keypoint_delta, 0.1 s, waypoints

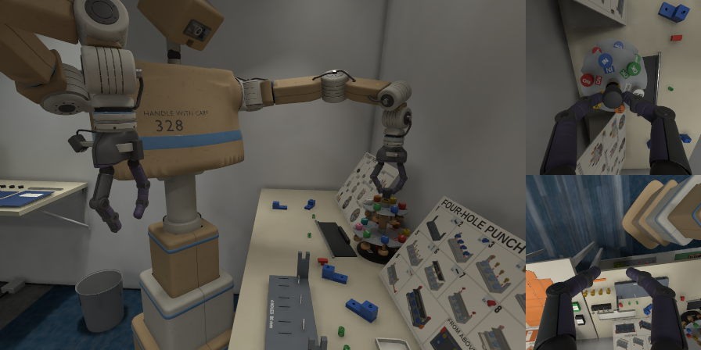R -231 194 440, 0 100 0, 23 0 97, 38, tips 0 -27 146, 0 27 147. L 418 275 874, 1 100 0, -100 1 7, 25, tips 0 21 146, 0 -21 146. Base. Camera 1291, 0 26 97, 100 -1 0

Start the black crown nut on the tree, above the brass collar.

R500500500499500497501500505i500501500 L500503500514500501486500503t500488496i500519493 B500500500
